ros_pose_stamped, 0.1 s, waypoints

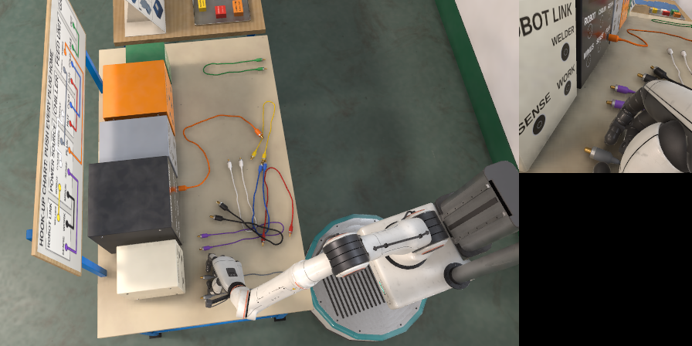R 746 -151 3, 45 -12 -89, -24 -97 1, 14, tips 24 41 155, 25 90 156, 10 62 105, -14 57 94, -30 55 84. Base. Camera 693 146 1683, -15 -35 -93, -94 33 3
pose: {position: {x: 0.7456, y: -0.1505, z: 0.0032}, orientation: {x: 0.964, y: -0.118, z: 0.237, w: 0.032}}
gripper: {position: 0.0139}
thumb: {thumb_x: 0.0239, thumb_y: 0.0408, thumb_z: 0.1546}
index: {index_x: 0.0246, index_y: 0.0903, index_z: 0.1561}
middle: {middle_x: 0.0095, middle_y: 0.0618, middle_z: 0.1050}
ring: {ring_x: -0.0142, ring_y: 0.0572, ring_z: 0.0935}
little: {little_x: -0.0303, little_y: 0.0554, little_z: 0.0843}
base: {forward: 0.0000, left: 0.0000, turn_left: 0.000}

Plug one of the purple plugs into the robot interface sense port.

pose: {position: {x: 0.7460, y: -0.1504, z: -0.0014}, orientation: {x: 0.964, y: -0.116, z: 0.238, w: 0.035}}
gripper: {position: 0.0130}
thumb: {thumb_x: 0.0245, thumb_y: 0.0429, thumb_z: 0.1539}
index: {index_x: 0.0245, index_y: 0.0917, index_z: 0.1564}
middle: {middle_x: 0.0084, middle_y: 0.0617, middle_z: 0.1060}
ring: {ring_x: -0.0142, ring_y: 0.0572, ring_z: 0.0943}
little: {little_x: -0.0303, little_y: 0.0555, little_z: 0.0851}
base: {forward: -0.0001, left: 0.0005, turn_left: 0.000}
